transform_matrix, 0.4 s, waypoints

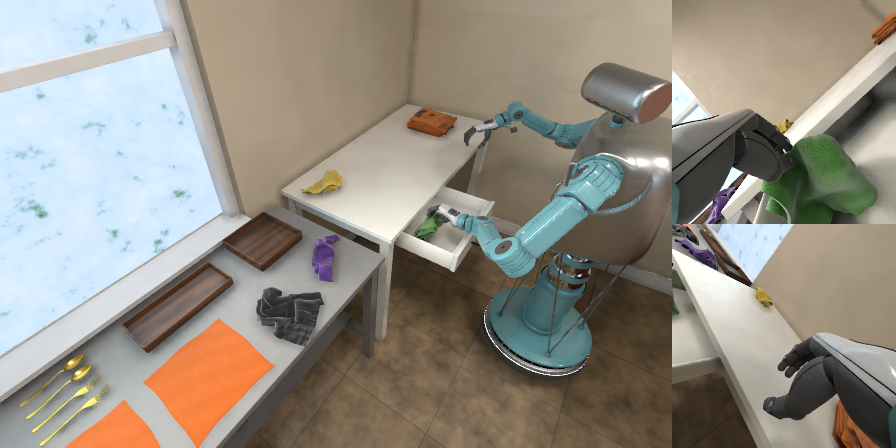R 561 -243 941, 22 10 -97, 87 43 24, 44, tips 15 17 124, 21 76 125, 4 77 126. L 531 211 807, 64 -8 -77, -76 9 -64, 1, tips 18 -43 122, 22 -60 126, 5 -58 125. Base. Camera 130 1331 1759, 49 -58 -65, -79 -61 -4
right matrix: -0.440 0.871 0.219 0.561 0.898 0.427 0.105 -0.243 -0.002 0.243 -0.970 0.941; gripper: 0.044; thumb: 0.015 0.017 0.124; index: 0.021 0.076 0.125; middle: 0.004 0.077 0.126
left matrix: -0.117 -0.760 0.639 0.531 -0.993 0.090 -0.076 0.211 0.000 -0.643 -0.766 0.807; gripper: 0.001; thumb: 0.018 -0.043 0.122; index: 0.022 -0.060 0.126; middle: 0.005 -0.058 0.125
base: 0.000 0.000 0.000

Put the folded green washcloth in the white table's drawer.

right matrix: -0.440 0.871 0.220 0.561 0.898 0.427 0.105 -0.243 -0.002 0.243 -0.970 0.941
left matrix: -0.117 -0.800 0.588 0.505 -0.993 0.096 -0.067 0.211 -0.003 -0.592 -0.806 0.789; gripper: 0.000; thumb: 0.021 -0.075 0.103; index: 0.019 -0.031 0.112; middle: 0.005 -0.045 0.119
